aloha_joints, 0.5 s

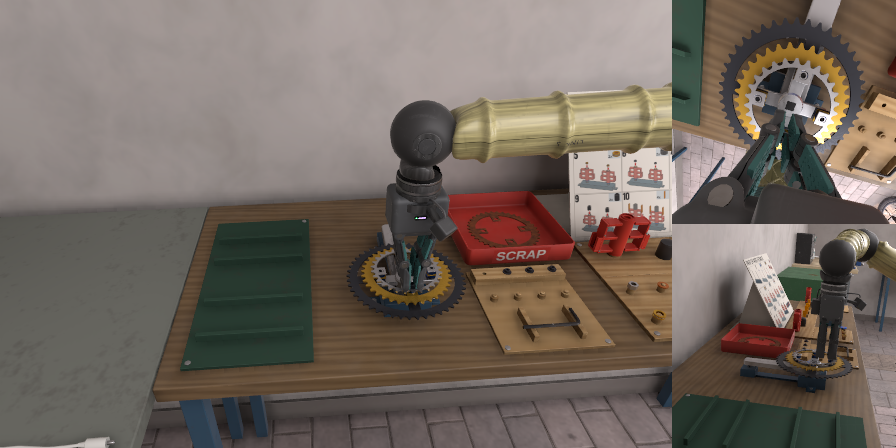R joints 119 32 77 109 114 85 -98, 649 -22 93, 1 0 -100, -16 -99 -1, 8. Torso joints 430. Camera 119 229 558, 81 -20 -55, -25 -97 -2
[2.081, 0.567, 1.347, 1.902, 1.991, 1.490, -1.708, 0.07, 0.430]

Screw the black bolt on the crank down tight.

[2.202, 0.563, 1.202, 1.935, 2.056, 1.389, -0.696, 0.00, 0.431]
